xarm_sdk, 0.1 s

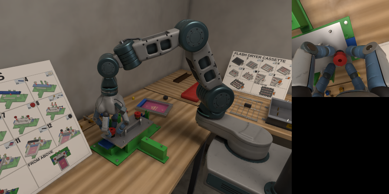R 516 261 107, 0 -1 -100, 90 44 -1, 41, tips 0 -30 157, 30 0 157, 0 30 157, -30 0 157. Base. Camera 78 683 551, 50 -75 -44, -82 -57 5
arm.set_servo_cartesian([515.6, 260.7, 107.1, -179.7, 0.3, 115.8])
arm.set_gripper_position(216)
arm.move_thumb(0.0, -29.7, 157.0)
arm.move_index(29.7, 0.0, 157.4)
arm.move_middle(0.0, 30.0, 157.4)
arm.move_ring(-29.8, 0.0, 157.3)
base.move(0.0, 0.0, 0.0)

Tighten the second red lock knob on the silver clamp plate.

arm.set_servo_cartesian([515.8, 260.0, 107.1, -179.7, 0.3, 143.7])
arm.set_gripper_position(218)
arm.move_thumb(0.0, -29.9, 156.7)
arm.move_index(30.1, 0.0, 157.1)
arm.move_middle(0.0, 30.0, 157.2)
arm.move_ring(-30.3, 0.0, 156.9)
